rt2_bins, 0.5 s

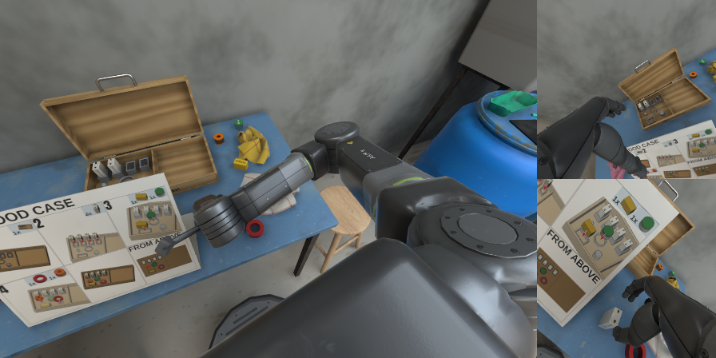R 356 -31 107, 0 0 -100, 100 3 0, 54, tips 15 12 124, 24 81 126, 7 82 125, -10 40 66, -22 39 60. L 455 196 496, 0 0 -100, -100 0 0, 96, tips 15 12 123, 21 -106 124, 4 -106 125, -13 -107 122, -28 -104 102. Base. Head -30 52. Camera 63 -37 647, 52 -31 -79, -50 -87 1

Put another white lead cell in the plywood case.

0 128 125 107 127 130 128 111 128 128 128 128 128 128 128 128 128 128 128 128 128 128 128 128 128 128 128 128 128 0 128 128 128 128 128 128 128 128 128 128 128 128 128 128 128 128 128 128 128 128
